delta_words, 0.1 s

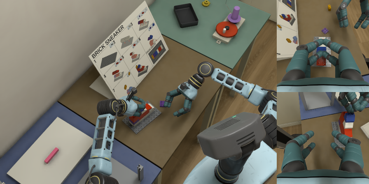R 124 1335 808, -63 57 -53, -65 0 76, 44, tips 19 -30 131, 19 30 131, -19 30 131, -19 -30 131. L -19 1315 818, 52 70 49, 69 -1 -73, 0, tips 19 6 130, 19 -5 131, -19 -6 130, -19 4 128. Base. Camera 1446, -2 83 56, 100 2 0

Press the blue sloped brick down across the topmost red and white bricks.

R left 1 away 2 tipaway 0 close 1t500500500i500500500m500500500r500500500 L down 14 away 2 tipaway 0t500500500i500503498m500501499r500501501 B500500500
